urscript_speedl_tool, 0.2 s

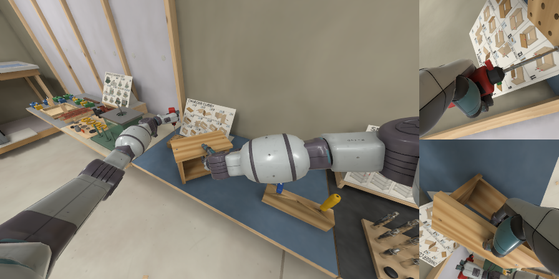R -29 481 554, -40 -1 92, 1 100 2, 11, tips 22 40 153, 31 72 154, 6 72 154. L -256 469 962, 7 4 100, -99 15 6, 0, tips 13 -56 140, 27 -38 131, 8 -43 97. Base. Head 18 37. Camera 1448, 0 60 80, 100 0 0

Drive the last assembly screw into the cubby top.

speedl(in_tool([0.000, 0.000, 0.000, 0.00, 0.00, 0.00]), a=5) # right
rq_move(255) # right
set_thumb([0.000, 0.000, 0.000]) # right
set_index([0.000, 0.000, 0.000]) # right
set_middle([0.000, 0.000, 0.000]) # right
speedl(in_tool([0.013, 0.003, -0.002, 0.00, 0.00, 0.00]), a=5) # left
rq_move(255) # left
set_thumb([0.000, 0.000, 0.000]) # left
set_index([0.000, 0.000, 0.000]) # left
set_middle([0.000, 0.000, 0.000]) # left
set_base([0.000, 0.000, 0.00])
set_head([0.00, 0.00])
